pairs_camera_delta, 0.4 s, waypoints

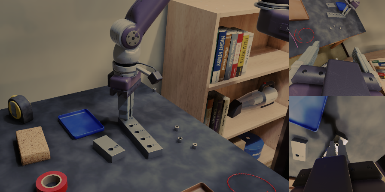R -52 48 872, -4 88 47, 36 -42 83, 11. L 366 -25 692, -83 35 44, 6 -73 69, 94. Camera 1302, 5 -89 -46

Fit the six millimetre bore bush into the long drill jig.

R: position x=+0 y=+2 z=+1 grip=-11 | L: position x=+0 y=+0 z=+0
